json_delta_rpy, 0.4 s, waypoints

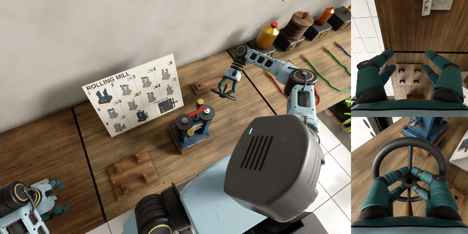R 431 -288 95, -47 62 -63, 78 62 3, 1, tips 20 -8 129, 19 9 130, -19 8 130, -19 -9 130. L 268 533 201, 0 0 -100, 100 1 0, 61, tips 19 39 131, 19 -39 131, -19 -39 131, -19 39 131. Base. Camera 104 183 915, 35 -21 -91, -44 -90 4

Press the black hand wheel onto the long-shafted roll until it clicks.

{"right": {"position": {"x": -72.0, "y": 56.7, "z": 8.3}, "rotation": {"roll": 23.4, "pitch": 18.3, "yaw": -24.1}, "grip": 0.00, "thumb": {"thumb_x": -2.0, "thumb_y": 27.0, "thumb_z": -17.0}, "index": {"index_x": 0.0, "index_y": -40.9, "index_z": -35.0}, "middle": {"middle_x": 0.0, "middle_y": -39.0, "middle_z": -34.0}, "ring": {"ring_x": 0.0, "ring_y": 41.0, "ring_z": -36.0}}, "left": {"position": {"x": -0.8, "y": -0.2, "z": 0.4}, "rotation": {"roll": 0.1, "pitch": 0.0, "yaw": 0.0}, "thumb": {"thumb_x": 0.0, "thumb_y": 0.1, "thumb_z": 0.4}, "index": {"index_x": 0.0, "index_y": 0.2, "index_z": -0.2}, "middle": {"middle_x": 0.0, "middle_y": 0.5, "middle_z": -0.6}, "ring": {"ring_x": 0.0, "ring_y": 0.3, "ring_z": 0.0}}}
